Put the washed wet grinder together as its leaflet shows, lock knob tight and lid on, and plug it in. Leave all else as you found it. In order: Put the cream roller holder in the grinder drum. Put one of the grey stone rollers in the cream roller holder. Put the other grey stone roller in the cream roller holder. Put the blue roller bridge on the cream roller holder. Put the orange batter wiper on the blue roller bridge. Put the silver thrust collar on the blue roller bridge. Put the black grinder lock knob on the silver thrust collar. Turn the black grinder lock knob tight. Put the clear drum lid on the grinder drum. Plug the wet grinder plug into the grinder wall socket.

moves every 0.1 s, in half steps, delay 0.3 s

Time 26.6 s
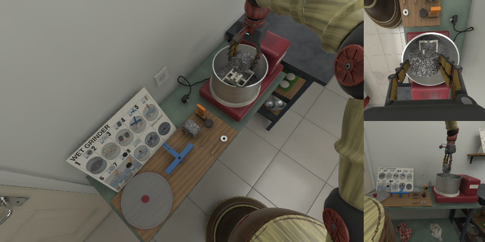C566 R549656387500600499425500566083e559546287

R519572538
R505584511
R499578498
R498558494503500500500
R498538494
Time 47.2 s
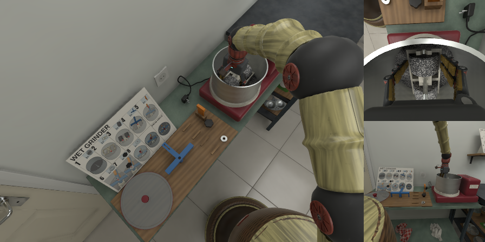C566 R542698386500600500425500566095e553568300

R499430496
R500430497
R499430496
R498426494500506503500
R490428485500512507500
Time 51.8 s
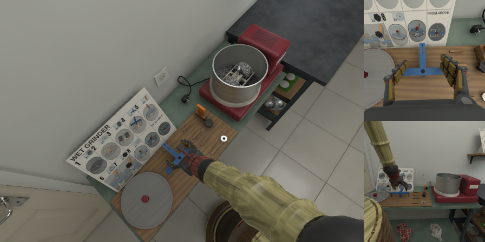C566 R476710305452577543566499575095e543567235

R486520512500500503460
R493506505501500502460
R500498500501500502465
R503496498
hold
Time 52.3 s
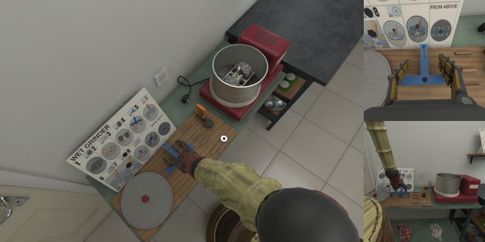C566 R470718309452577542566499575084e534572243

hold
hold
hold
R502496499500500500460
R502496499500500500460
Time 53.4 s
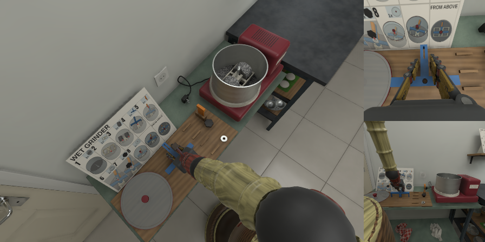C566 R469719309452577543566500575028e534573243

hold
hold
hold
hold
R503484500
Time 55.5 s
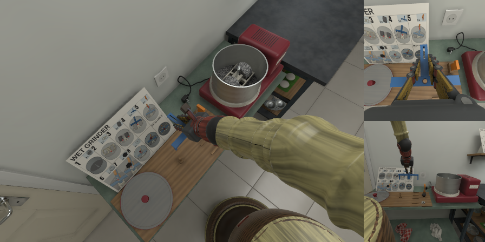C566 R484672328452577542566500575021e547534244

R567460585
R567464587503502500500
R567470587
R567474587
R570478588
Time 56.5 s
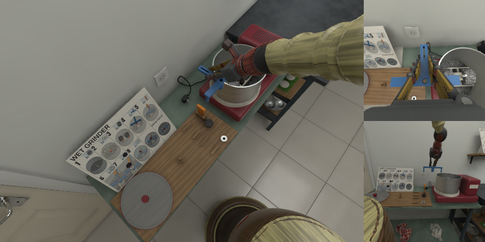C566 R518656372452577542566500575021e560531266

R566520583
R556534573
R545542556
R526540533503500500500
R511528512
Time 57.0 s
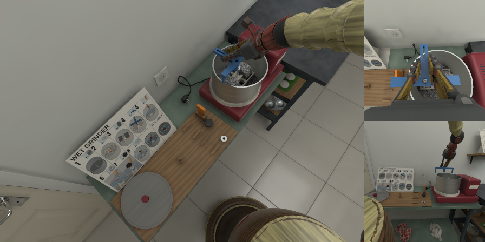C566 R534657392452577542566500575021e568541281

R502514499
hold
hold
hold
hold
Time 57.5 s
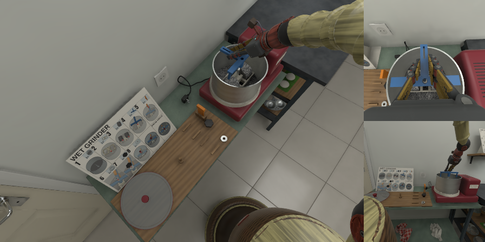C566 R542667403451576543566500575021e572550289

hold
hold
R497494492
hold
hold
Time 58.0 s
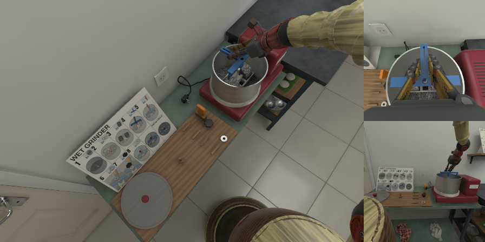C566 R542667403451576543566500575021e571550289

R498496497
hold
hold
R499502498
R498510501
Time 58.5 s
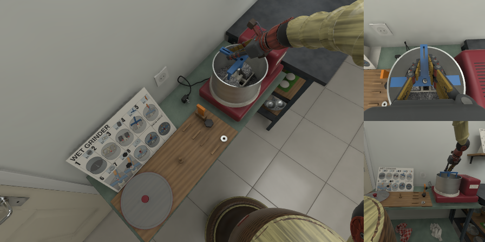C566 R541667403451576543566500575021e571550289

R498522501498502501500
R499530498
R499546496
R500556497
R501558494
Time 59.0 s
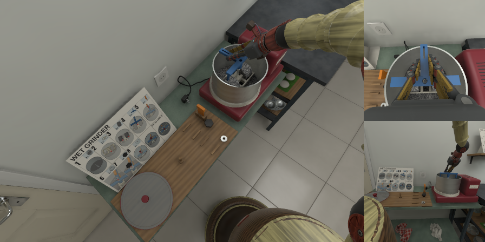C566 R541670403451576543566500575021e571552290

R500548497
R499532496
R499522496
R499510496
hold
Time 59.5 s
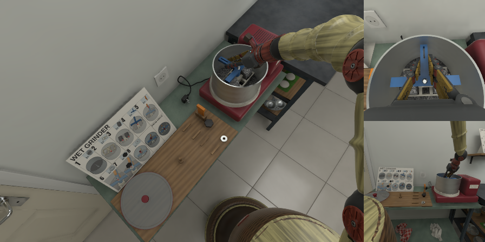C566 R541684403451576543566501575021e571559295

hold
R499498496500500500524
hold
hold
hold
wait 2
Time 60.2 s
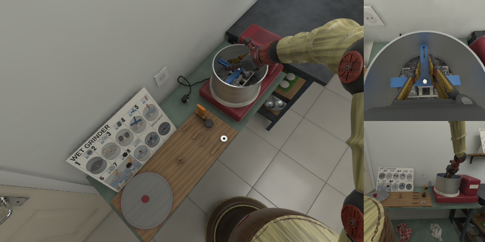C566 R541687403451576543566500575021e571561296

hold
hold
R500488497
R499476498
R499458498
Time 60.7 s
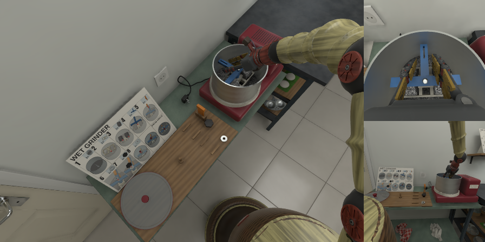C566 R541687403451576543566501575046e571562297

R499444496
R499428491
R493416483
R480410468
R465416444499498498500
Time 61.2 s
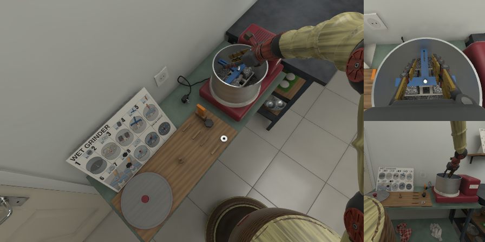C566 R541679403451576543567501575046e571558294

R454430425
R449448411
R445470404497500500500
R443488403
R442512404
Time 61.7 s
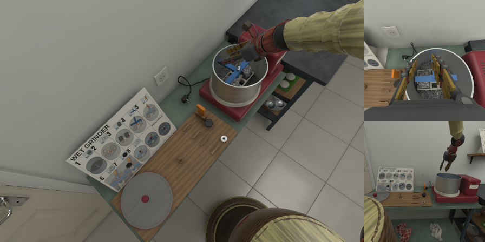C566 R535661394452576543566500575046e568542281

R444534407499498498500
R449554414498498497500
R456570424
R465584437
R475596451497500500500
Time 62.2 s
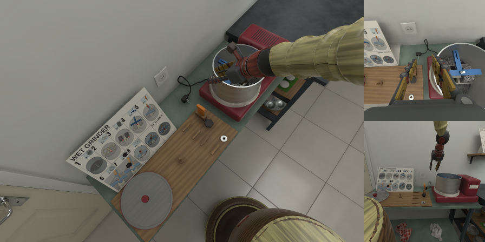C566 R519662369453577542566500575046e561532267

R483598466e478556542
R489596478
R495580486
R499554491
R501524494502500499500
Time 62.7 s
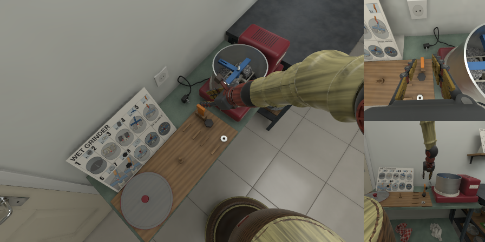C566 R512685356453578541566500575046e555541270

hold
R499498498
hold
hold
hold
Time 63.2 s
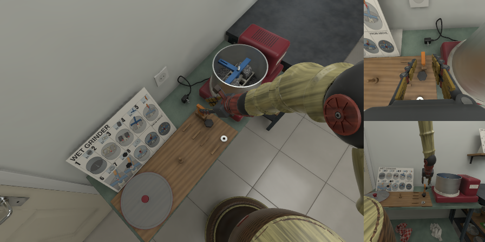C566 R512695355454579541566500575046e554550275

hold
R494502499500500500491
R488512501
R479526505
R474532508
R478528511500500500500
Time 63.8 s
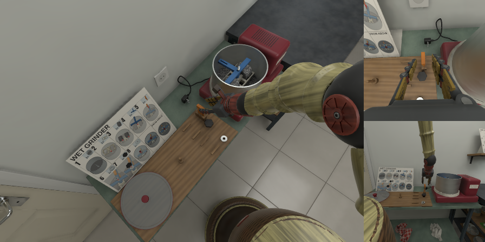C566 R511696356454579541566500575046e553550276

R486518508
R495506503
hold
hold
hold
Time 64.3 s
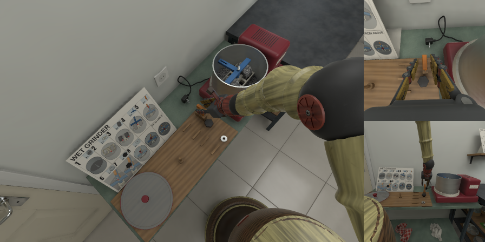C566 R506703358454579540566500575037e550556280

hold
hold
R499496498500500500464
hold
R499496496
hold
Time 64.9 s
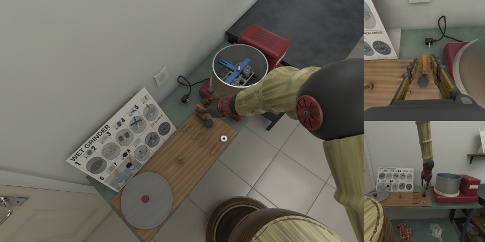C566 R506703358454579541566500575037e550557280

hold
hold
hold
hold
hold
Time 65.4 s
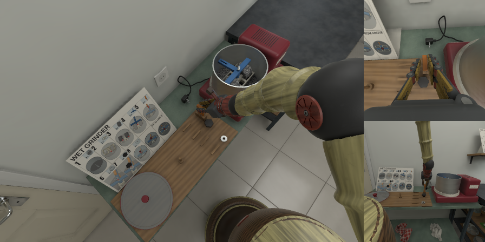C566 R506703358454579540566500575017e550557280

hold
hold
hold
R500484497
R500468497
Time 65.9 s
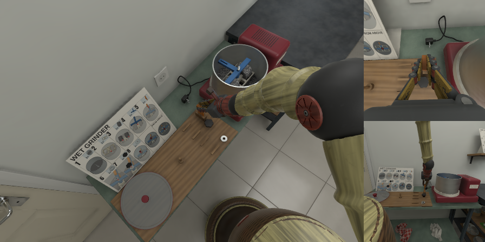C566 R506703358454579540566500575013e550557280

R500448497
R500436497
R500418500
R501404502
R505392507
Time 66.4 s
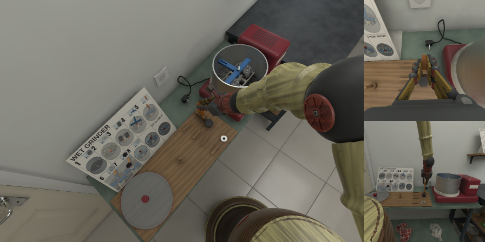C566 R506697358454579541566500575013e550553278

R508386511
R512386521
R515388528
R522394538
R529400548
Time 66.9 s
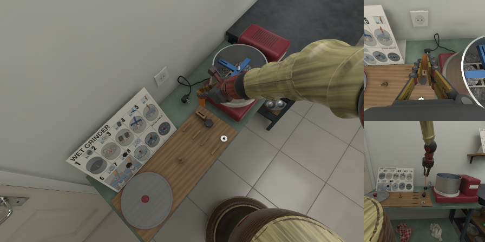C566 R507672360454579541566500575013e553537268

R536408561
R541418569
R547434580
R550450587
R553470592
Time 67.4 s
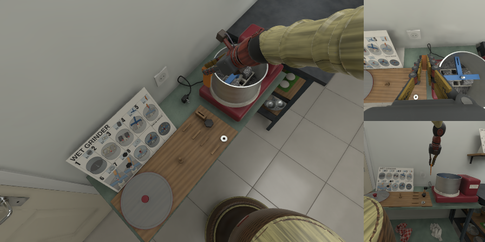C566 R514648372454579540566500575013e558527263

R555488596503502500500
R554512594
R551530586
R538548564
R526556540
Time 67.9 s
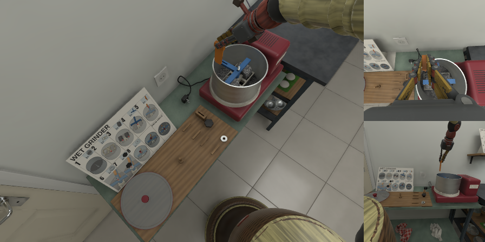C566 R526640393454580539566501575013e564533273

R510550515
R503534500
R498514494
hold
hold
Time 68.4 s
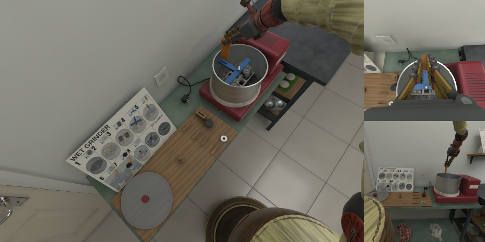C566 R535653408454579540566501575013e567546287

hold
hold
R500498497
R502500496
R504504495
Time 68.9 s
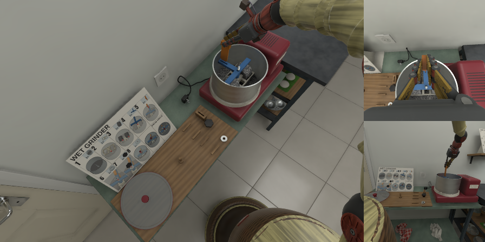C566 R535654408454579541566500575013e567547288

R504504492
R503506493
R501506494
R500506497
R500506497
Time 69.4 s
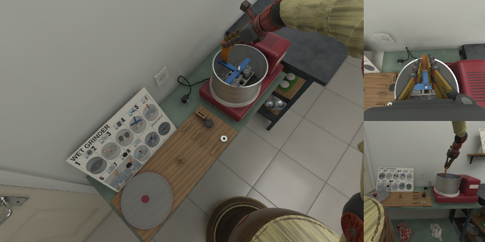C566 R536656408454579541567500575013e567547288

R500506497
R499506496
R499504496
R499504496
R500502497
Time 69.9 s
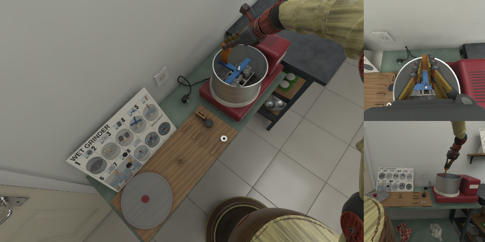C566 R536658408454579541566500575013e567548289

R500500497
hold
hold
hold
R499504496
R499516496
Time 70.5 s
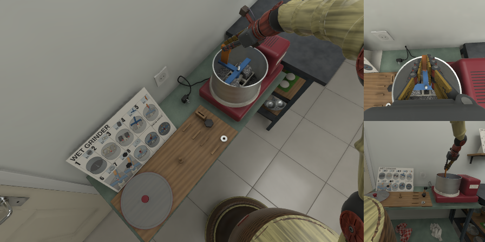C566 R536660408454579541567500575013e567549289

R500534497
R500546497
R500554497
R499552496
R499542496501500502500
R499532496
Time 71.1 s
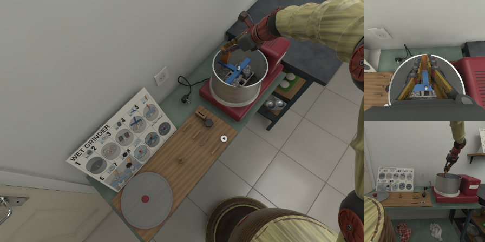C566 R536666408454579541566500575013e567552292

R502526496
R500518497
R500508497
hold
hold
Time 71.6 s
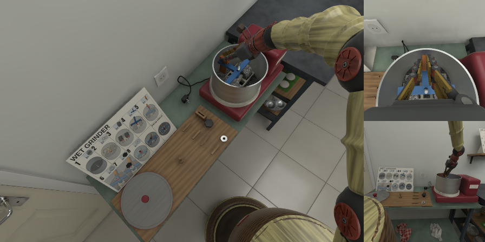C566 R536678408453579541566501575013e568558296

R499496496500500500533
R499496496
hold
hold
hold
hold
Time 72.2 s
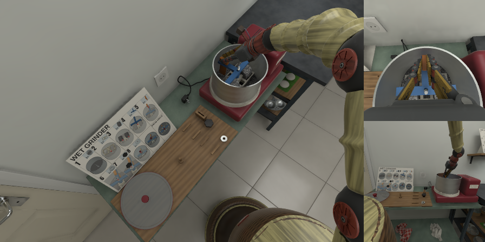C566 R536679408453579541566501575014e568559296

hold
hold
R500494497
R500482497
R500468497
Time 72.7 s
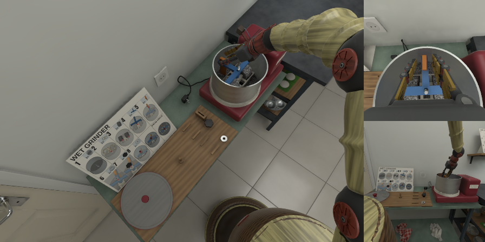C566 R536679408453579541566501575046e568559296

R499446496500498497500
R499432488498492494500
R497420465497484490500
R498420435497476485500
R496434407497472482500
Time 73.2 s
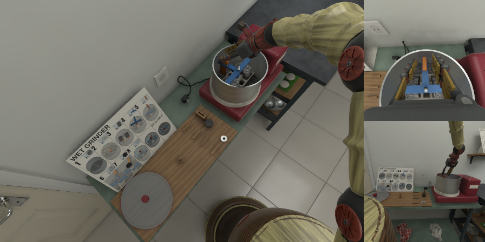C566 R536672408454579540566500575046e568556294

R496454390496470481500
R494480381496470481500
R494496381496470481500
R493512380493470480500
R494524381493470480500
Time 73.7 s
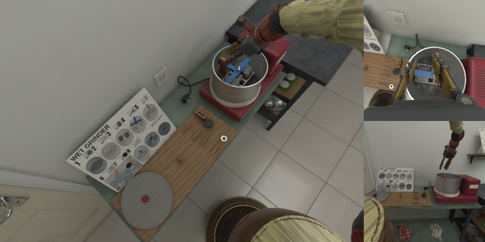C566 R535658391457585531550494586046e566541281

R495538386493470480500
R496548387493470480500
R497562395493470480500
R497570402496470481500
R498582414496470481500
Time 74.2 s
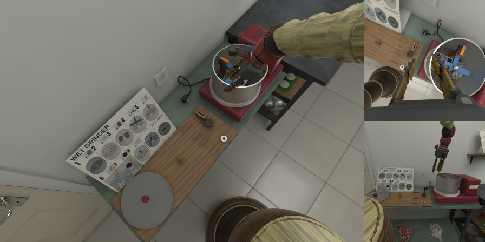C566 R534663360467593517524490597046e563531268

R497586423496470481500
R498594435496470481500
R498600442496470481500
R500604456496472481500
R501606463496472481500
